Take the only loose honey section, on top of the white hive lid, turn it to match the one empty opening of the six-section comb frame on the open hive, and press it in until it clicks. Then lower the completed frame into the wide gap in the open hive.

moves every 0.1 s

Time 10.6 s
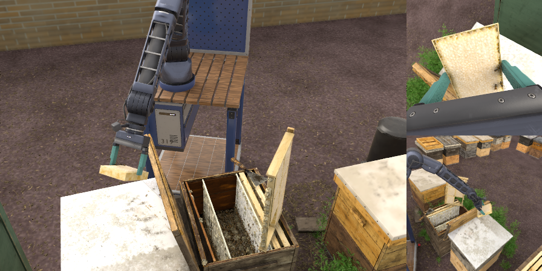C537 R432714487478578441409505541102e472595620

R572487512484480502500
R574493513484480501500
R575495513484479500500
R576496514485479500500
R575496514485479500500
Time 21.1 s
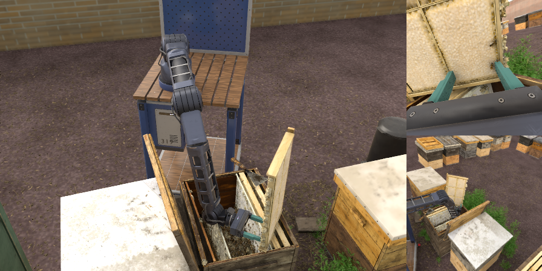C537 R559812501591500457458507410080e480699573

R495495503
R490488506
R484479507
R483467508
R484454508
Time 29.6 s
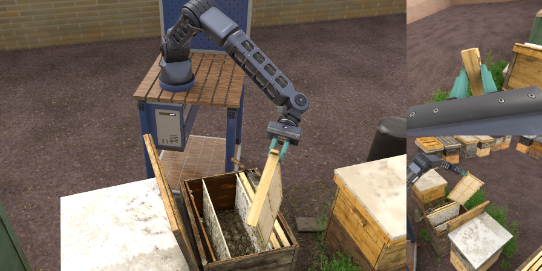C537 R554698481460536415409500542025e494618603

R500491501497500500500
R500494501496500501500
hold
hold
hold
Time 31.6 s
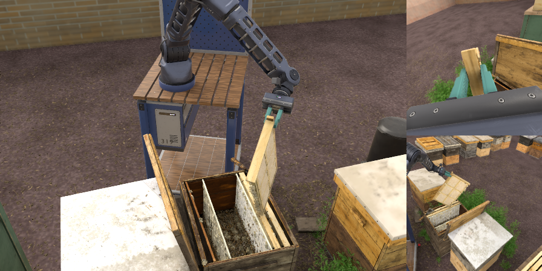C537 R557696529463535414408500540025e491597623

R504495571498498501500
R504494568498498501500
R504495563
R503495555
R502496548498499501500
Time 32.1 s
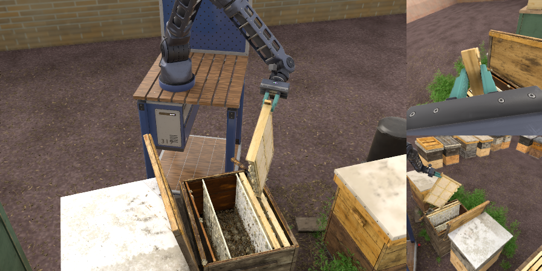C537 R558696555464536414407500538025e492589634

R502498538
R501501529
R502504518
R501504510
R501502504
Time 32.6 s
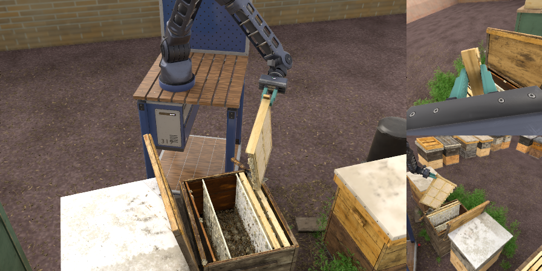C537 R559698566465535413407500537025e494587638

R500499502
hold
hold
hold
R500498500498500500500
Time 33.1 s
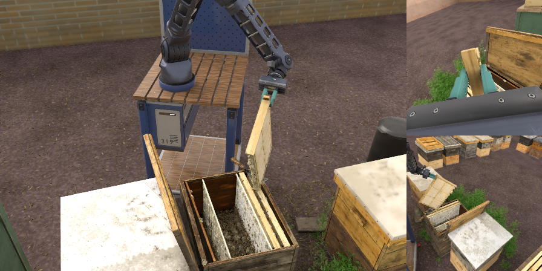C537 R559698566465535413407500537025e495587637

R499501498499500500500
R498505496501500500500e496504492
R497507494502500500500e495505490
R496507491501500499500e495505490
R495506488501500499500e496504492
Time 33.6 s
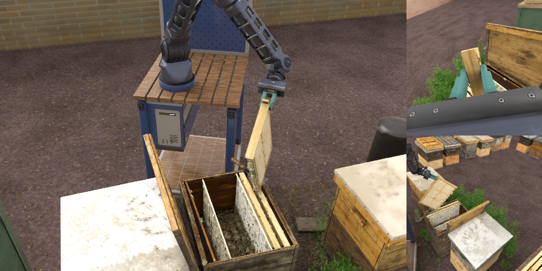C537 R558702564466538414407500537025e493589634

R493503483502500499500e492502494
R490502477505500498500e487500494
R487500469507500498500e482499493
R484502462509500497500e479501491
R480505454510501496500e476503487
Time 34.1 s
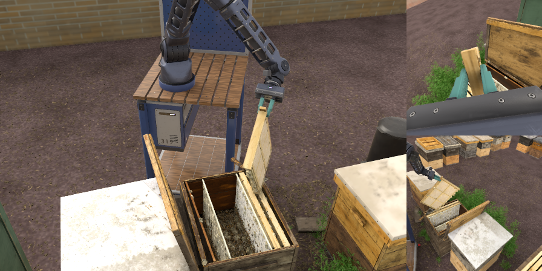C537 R554704554468546417407500537025e488590631

R478508448511501496500e474507483
R476512443512500495500e473511478
R475516441513500495500e473515474
R475520440514500494500e473519471
R475523440514500494500e474524467
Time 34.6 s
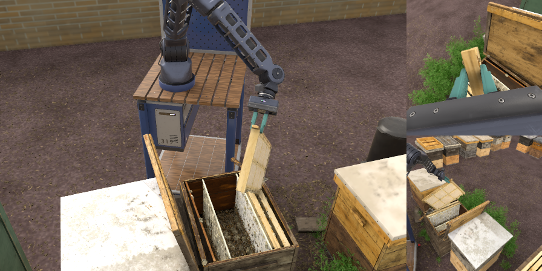C537 R545709532471563428407500537025e477594622

R476526441514500494500e475529464
R476529442514500494500e475533462
R477532444514500494500e476538460
R477535446514500494500e476543459
R478538448514500494500e477547458
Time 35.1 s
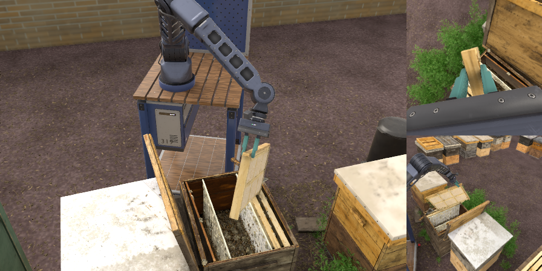C537 R537720511477578442407500537025e466607607

R479541449514500494500e478552458
R480544451514500494500e480557458
R481546452514500494500e482561459
R483548455514500494500e484564461
R483549458514500494500e488567464
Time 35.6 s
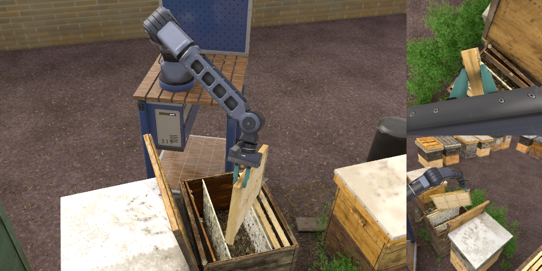C537 R528738488484591461407500537025e457630590

R485547463513500495500e492565468
R487544468512500495500e496562473
R489539473510500496500e500555478
R492534478508500496500e503548483
R494527483507500497500e505540487
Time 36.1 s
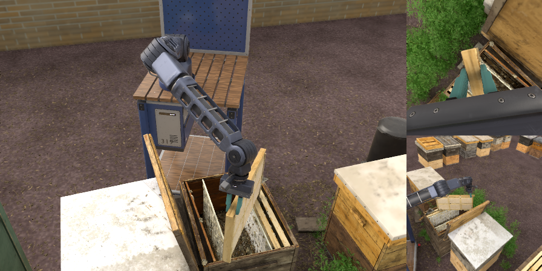C537 R522756475491597478407500537025e454654579

R495523487506500498500e506534490
R497519489505500498500e506529492
R497516490504500498500e506525493
R498512493e506520495
R499510495503500498535e505514497
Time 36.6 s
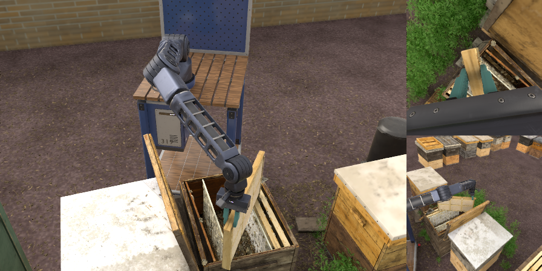C537 R520765470494599486407500537025e456667576

R499506497
R500502499
hold
hold
hold
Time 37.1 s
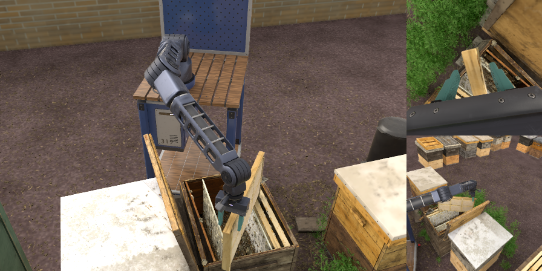C537 R520766469495599487407500537060e457669575

hold
hold
hold
hold
R501501500
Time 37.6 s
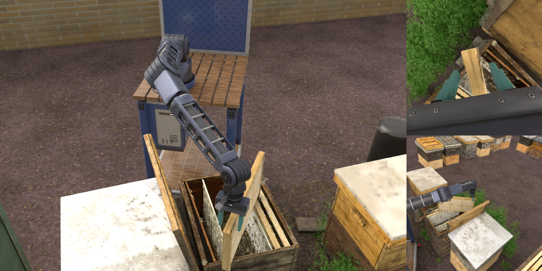C537 R520766469495599487407500537060e457669575

hold
hold
hold
R502500504
R504500510499500501500
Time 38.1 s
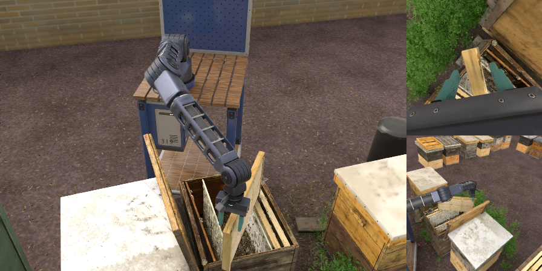C537 R520767469495599487407500537060e457669575

R507499520498500501500
R511499529496500502500
R516498541495500502500
R521499550494500503500
R522498557494500503500
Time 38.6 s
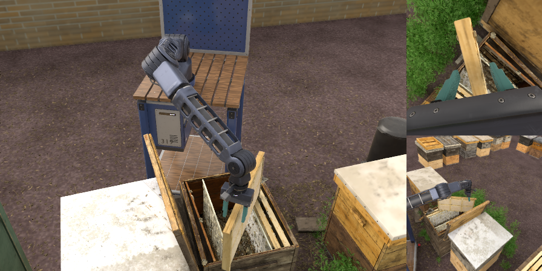C537 R525767481492598482407500537060e455658578

R524499561493500503500
R524498562493500503500
R524499560493500503500
R521498554494500502500
R518499545495500502500
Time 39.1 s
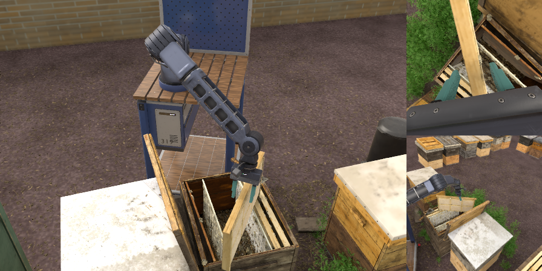C537 R535766505489595472407500537060e459640585

R512499533
R510500523498500501500
R505500513
hold
hold
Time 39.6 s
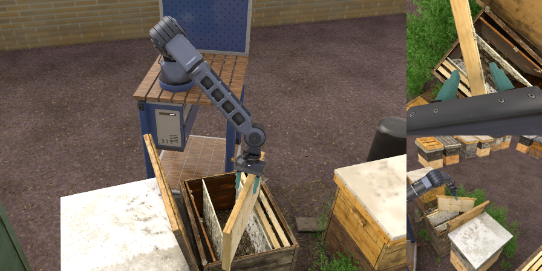C537 R538766514487594469407500537060e463634588

R500500501500500500460
R500500500500500500460
R500500500500500500460
hold
R500499500500500500460
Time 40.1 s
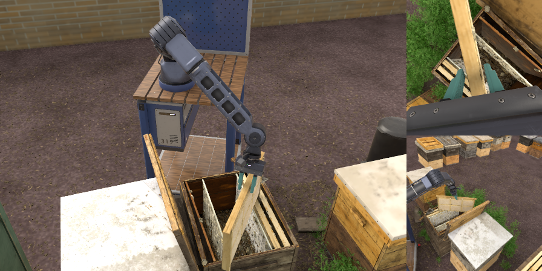C537 R538766514487594469407500537029e463634588

R500499500500500500471
hold
hold
hold
hold
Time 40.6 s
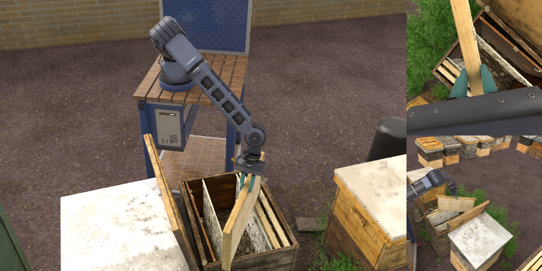C537 R538766514487594469407500537025e463634588

hold
R500498500
hold
hold
R500495500
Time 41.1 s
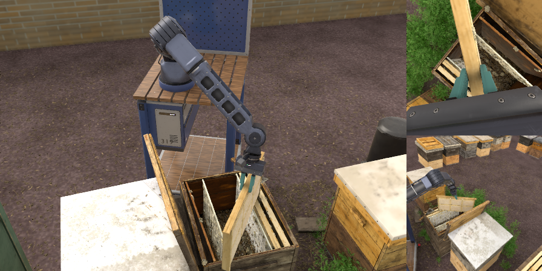C537 R538766514487594469407500537025e463634588

R500491500
R499483500
R499475501500499500500
R499471506499496500500
R498474511498492500500
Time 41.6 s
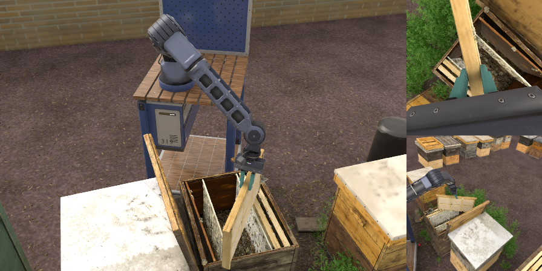C537 R538762514488595470407499536025e461632589

R496475520498487500500
R494480526499484501500
R491485531499481501500
R490491534499479501500
R490493536499477500500
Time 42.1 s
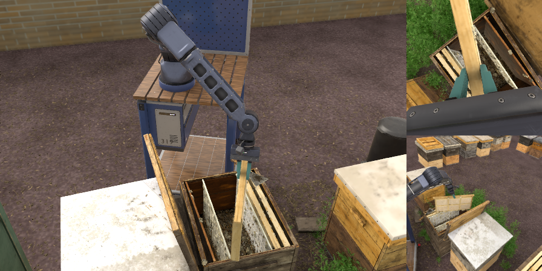C537 R535758524495594467401500513025e454624594

R490493536500477500500
R491493533500479500500
R491494529499482500500
R493493524499486500500
R495494520499489500500
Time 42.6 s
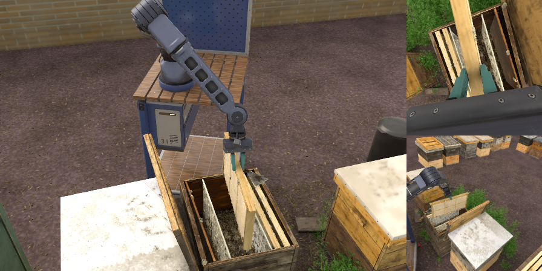C537 R532758536505594467401500484025e446618599

R496496513500493500500
R497499508
hold
hold
R500494501499499500500
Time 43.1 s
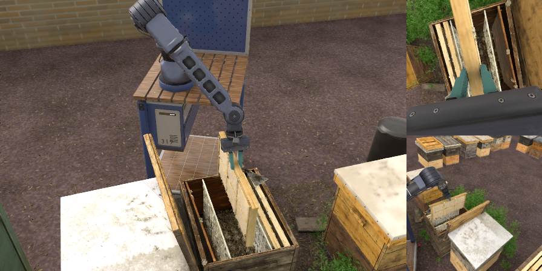C537 R530759539507594467403500477025e444618599

hold
hold
hold
R500496502
R501500501499500499500
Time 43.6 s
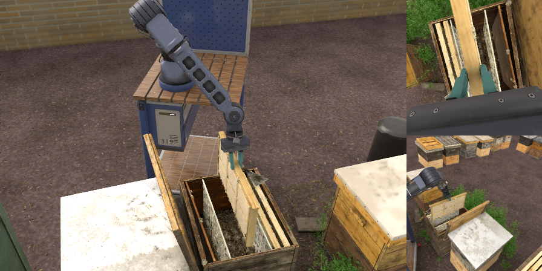C537 R531759539507594468403500477025e444618599

R501508501
R501516502
R500525502
R499533502
R499540502
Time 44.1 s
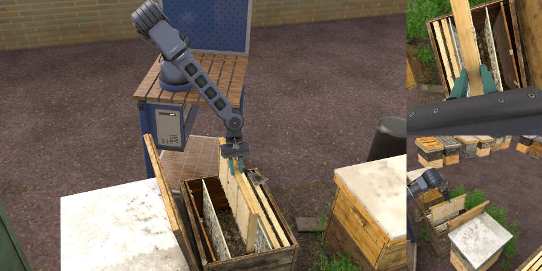C537 R531768539508594466403500477025e447623595

R500547503
R500552503e509542475
R499554503e508546475
R499555503
R499554502
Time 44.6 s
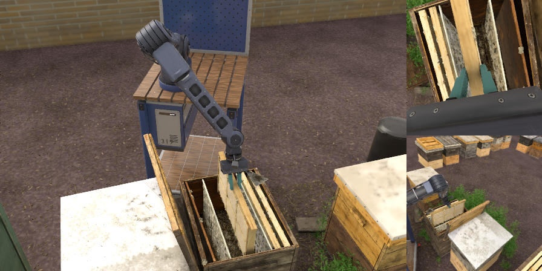C537 R531791539508594466403500477025e451639585

R499554502e507548479
R499551503e506548481
R499546503e505545484
R499538503e504538487
R500528502
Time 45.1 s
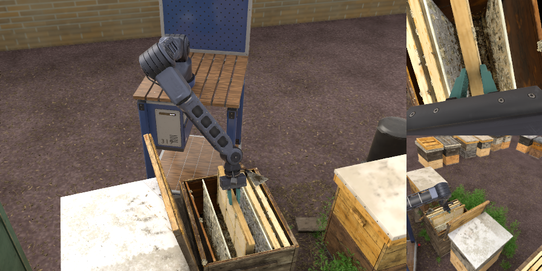C537 R531813540508594466403500477025e453658578

R499520502
R499515502
R499513501
R500510500
R501508500e502513497
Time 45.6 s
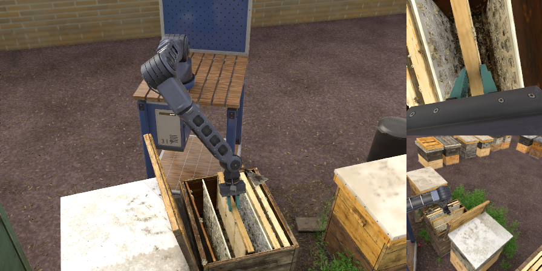C537 R531823540508594467403500477025e454667576

R501506501499499500500
R500505501499500500500
R500503501498500499500
R499502500
R500500501
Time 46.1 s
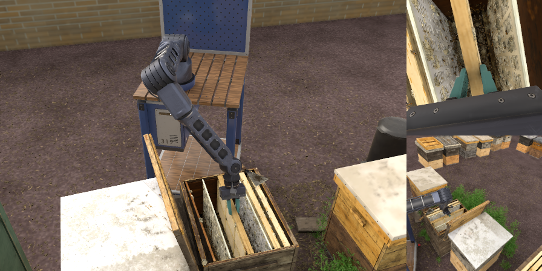C537 R531828539508593465403500477025e453672575

hold
hold
hold
R500502501501499500535
hold
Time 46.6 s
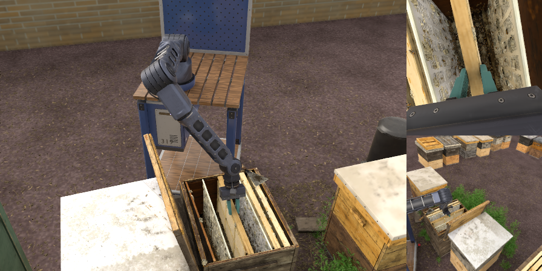C537 R531828539509593465403500477025e453672574

hold
R499502500500500500500
hold
hold
R500498501
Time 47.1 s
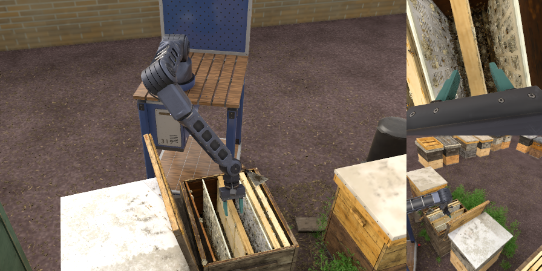C537 R531828539509593465403500476060e453672574

R500494501
R500486501
R500477501e498480504
R500470502500500500540e496473506
R499464504500500500540e495468508
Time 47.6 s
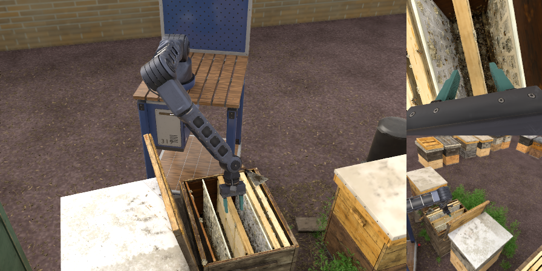C537 R531823540509593465403500476060e453667576

R498458507500500500540e495462511
R497452510500500500536e494455514
R496448514e494451517
R496445517e493448520
R496447517e493450521
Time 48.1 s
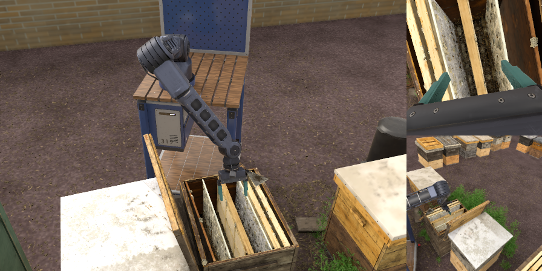C537 R530804544509593465403500476110e450650581

R496453516e494456520
R497463513e495465517
R498473510e497475513
R499483506e499484508
Re500492504
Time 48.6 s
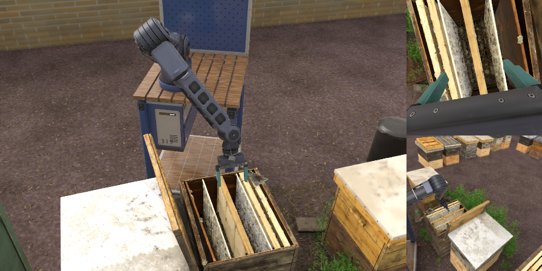C537 R528789549509593465403500476110e448636587

hold
R500499500
hold
hold
hold
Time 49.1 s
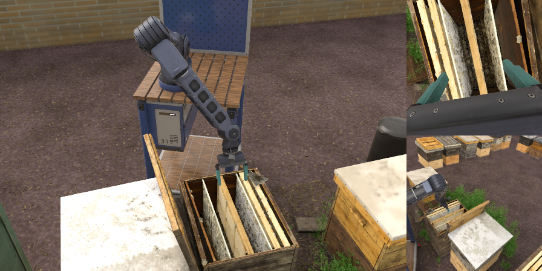C537 R528788549509593465403500476110e448635588

hold
hold
hold
hold
hold
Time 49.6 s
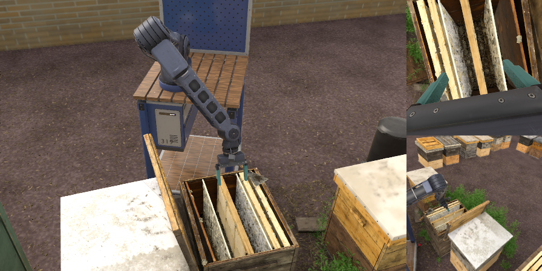C537 R528788549509593465403500476110e448635588

hold
hold
hold
hold
hold
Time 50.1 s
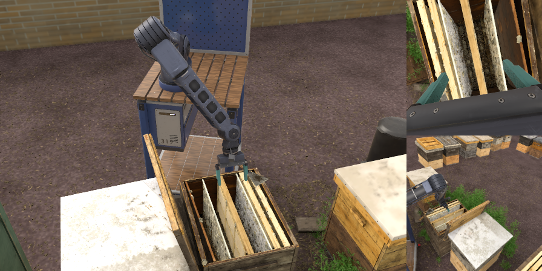C537 R528788549509593465403500476110e448635588

done
